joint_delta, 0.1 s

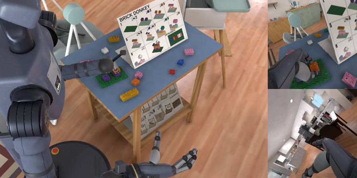R joints -3 24 31 131 65 -49 73, 495 -319 1154, 60 80 7, 80 -60 -5, 96, tips 15 -12 123, 21 106 124, 4 106 125, -13 107 122, -28 104 102. L joints -17 7 -2 120 -38 -99 119, 343 372 774, 38 17 -91, 41 -91 0, 14, tips 15 -26 124, 15 -66 125, 7 -45 63, -10 -42 56, -22 -42 51. Torso joints 717. Base. Camera 330 -738 1936, 6 63 -77, 99 -11 -1

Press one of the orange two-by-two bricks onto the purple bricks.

L497500506499509508502486t504466486i505532485m500501501r500500500l500500500 B500500500
